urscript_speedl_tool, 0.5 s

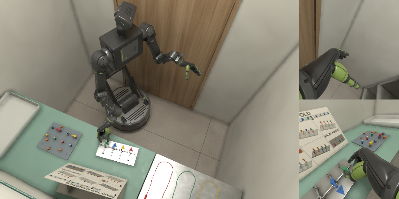R -265 1462 517, 10 69 -72, -99 -2 -15, 18, tips 15 24 124, 15 70 125, 6 43 74, -10 40 66, -22 39 59. L 383 1359 1007, 34 49 -80, -90 -9 -43, 96, tips 15 12 123, 21 -106 124, 4 -106 125, -13 -107 122, -28 -104 102. Base. Camera 1542, 3 86 50, 100 -3 0

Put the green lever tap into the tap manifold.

speedl(in_tool([-0.009, 0.001, 0.004, 0.00, 0.03, 0.03]), a=5) # right
rq_move(207) # right
set_thumb([0.000, 0.000, 0.000]) # right
set_index([0.000, 0.000, 0.000]) # right
set_middle([0.000, 0.000, 0.000]) # right
set_ring([0.000, 0.000, 0.000]) # right
set_little([0.000, 0.000, 0.000]) # right
speedl(in_tool([0.000, 0.000, 0.000, 0.00, 0.00, 0.00]), a=5) # left
rq_move(0) # left
set_thumb([0.000, 0.000, 0.000]) # left
set_index([0.000, 0.000, 0.000]) # left
set_middle([0.000, 0.000, 0.000]) # left
set_ring([0.000, 0.000, 0.000]) # left
set_little([0.000, 0.000, 0.000]) # left
set_base([0.000, 0.000, 0.000])
